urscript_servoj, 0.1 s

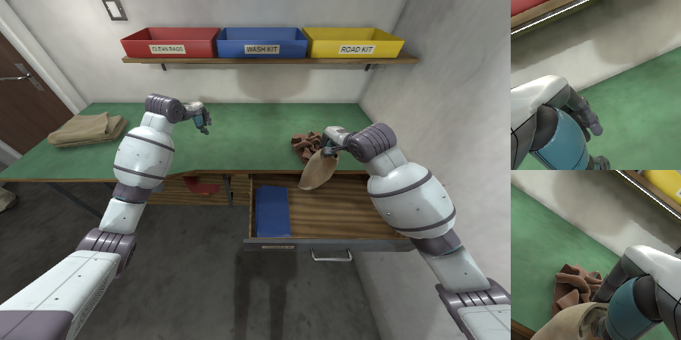R joints 45 39 -15 121 23 -77 31, 726 -280 928, 25 0 -97, 97 0 25, 4, tips 14 47 151, 27 68 154, 6 74 155. L joints 61 24 -15 97 28 -71 21, 882 226 943, 23 -20 -95, -97 0 -24, 32, tips 21 -32 153, 30 -84 155, 6 -85 154. Torso joints 448. Base. Head 0 49. Camera 210 0 1402, 66 0 -75, 0 -100 0
servoj([0.7922, 0.6880, -0.2661, 2.1154, 0.3968, -1.3428, 0.5419]) # right
rq_move(247) # right
set_thumb([0.014, 0.047, 0.151]) # right
set_index([0.027, 0.068, 0.154]) # right
set_middle([0.006, 0.074, 0.155]) # right
servoj([1.0617, 0.4247, -0.2600, 1.6849, 0.4859, -1.2455, 0.3742]) # left
rq_move(186) # left
set_thumb([0.021, -0.032, 0.153]) # left
set_index([0.030, -0.084, 0.155]) # left
set_middle([0.006, -0.085, 0.154]) # left
set_torso([0.448])
set_base([0.000, 0.000, 0.0000])
set_head([-0.0007, 0.8485])

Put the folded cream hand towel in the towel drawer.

servoj([0.7220, 0.7052, -0.2440, 2.1776, 0.3800, -1.3398, 0.5651]) # right
rq_move(255) # right
set_thumb([0.025, 0.077, 0.139]) # right
set_index([0.029, 0.047, 0.145]) # right
set_middle([0.007, 0.062, 0.149]) # right
set_thumb([0.021, -0.032, 0.154]) # left
set_base([0.000, 0.000, -0.0001])
